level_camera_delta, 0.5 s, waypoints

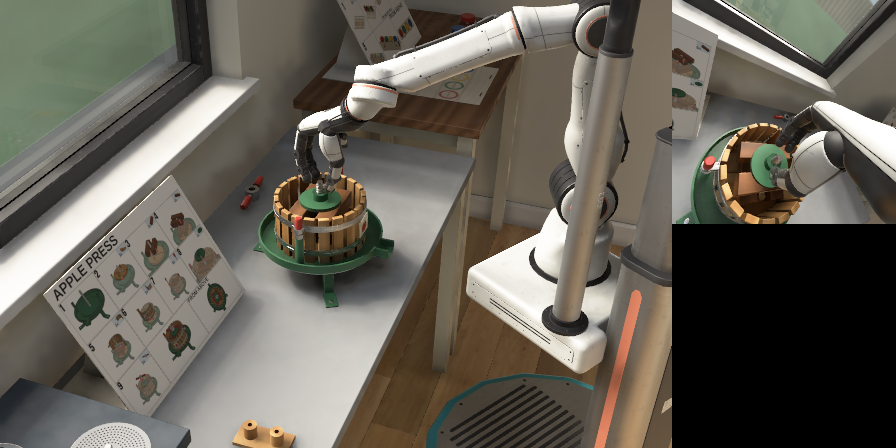R -36 927 1559, -3 100 0, -64 -2 76, 39, tips 22 36 176, 34 97 178, 9 97 177, -14 59 87, -31 56 79. Base. Camera 1148, 0 56 83, 100 0 0

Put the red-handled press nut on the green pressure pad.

R445486576499472499505t500498500i500502500m500502500r500498507l501500505 B500500500
